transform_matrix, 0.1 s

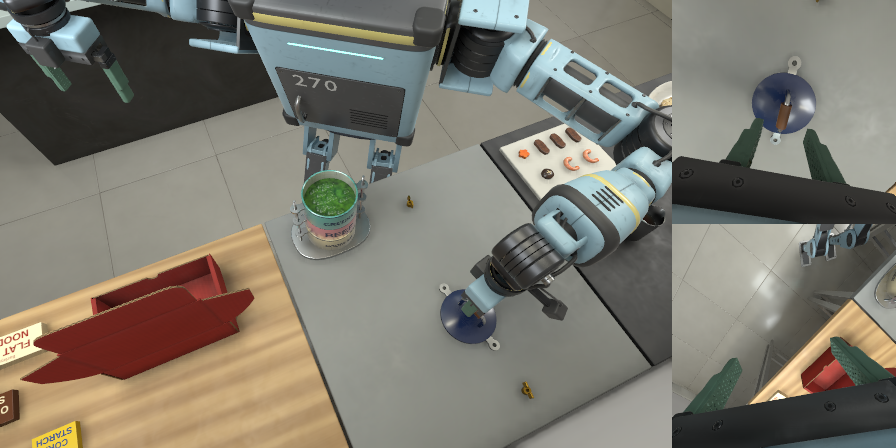R 310 -379 340, 0 0 -100, 0 100 0, 110. L 432 350 96, -1 0 -100, 76 -65 0, 51. Base. Camera 719 149 817, -46 -12 -88, -24 97 -1
right matrix: -1.000 -0.002 0.004 0.310 -0.002 1.000 0.005 -0.379 -0.004 0.005 -1.000 0.340; gripper: 0.110
left matrix: 0.647 0.762 -0.008 0.432 0.762 -0.647 -0.003 0.350 -0.008 -0.004 -1.000 0.096; gripper: 0.051
base: 0.000 0.000 0.000

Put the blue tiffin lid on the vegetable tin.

right matrix: -1.000 -0.002 0.004 0.310 -0.002 1.000 0.005 -0.380 -0.004 0.005 -1.000 0.339
left matrix: 0.647 0.762 -0.008 0.432 0.762 -0.647 -0.003 0.351 -0.008 -0.004 -1.000 0.092
